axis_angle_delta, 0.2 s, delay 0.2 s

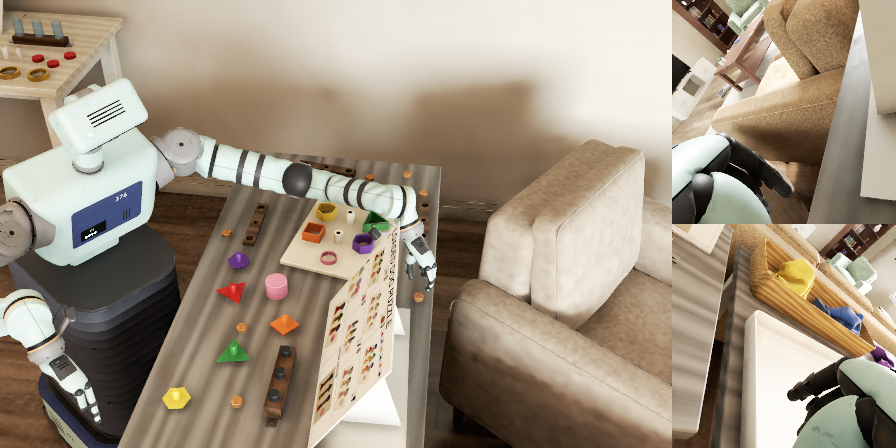R 539 -318 133, 0 0 -100, 100 0 0, 61, tips 13 -11 103, 13 89 104, 5 37 62. L 738 446 61, 0 -1 -100, -100 4 0, 25, tips 13 -13 104, 13 -65 105, 5 -37 63. Base. Camera 1484 -636 1260, -54 57 -62, 72 69 1

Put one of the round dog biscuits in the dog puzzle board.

right position: 0.0 0.0 0.0; gripper: 6.1; thumb: 0.0 0.0 0.0; index: 0.1 0.0 0.0; middle: 0.0 0.0 0.0
left position: 0.0 0.0 -1.6; rotation: 0.56 -0.82 0.09 0.1; gripper: 2.5; thumb: 0.0 0.0 0.0; index: 0.0 0.0 0.0; middle: 0.0 0.0 0.0
base: 0.0 0.0 0.0
